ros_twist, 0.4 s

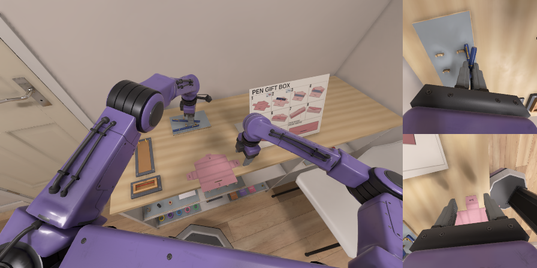R 473 -128 832, 0 0 -100, -90 -43 0, 62. L 643 137 852, 1 0 -100, -100 -8 -1, 10. Base. Head 8 52. Camera 125 10 1412, 61 9 -79, 14 -99 0

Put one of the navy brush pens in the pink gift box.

right_twist: {linear: {x: 0.000, y: 0.000, z: 0.000}, angular: {x: 0.00, y: 0.00, z: 0.00}}
right_gripper: {position: 0.062}
left_twist: {linear: {x: -0.120, y: -0.061, z: 0.001}, angular: {x: -0.01, y: -0.01, z: -1.40}}
left_gripper: {position: 0.008}
cmd_vel: {linear: {x: 0.000, y: 0.000}, angular: {z: 0.000}}
head: {pan: 0.00, tilt: 0.00}
